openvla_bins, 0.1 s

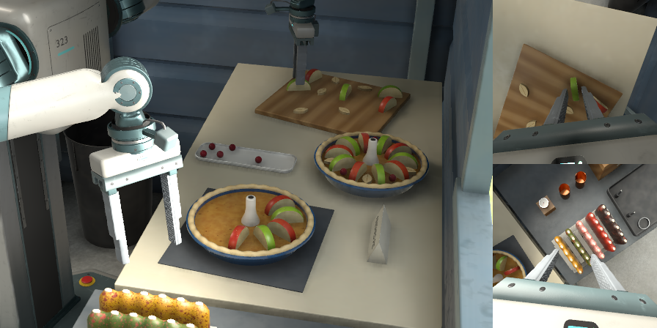R -152 125 1244, 8 92 38, -82 28 -50, 80. L 144 -240 2206, -1 86 51, -11 -51 85, 34. Base. Camera 958, 1 -86 -51

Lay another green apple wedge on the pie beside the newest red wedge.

128 128 128 128 128 128 160 128 129 130 128 128 128 68 128 128 128
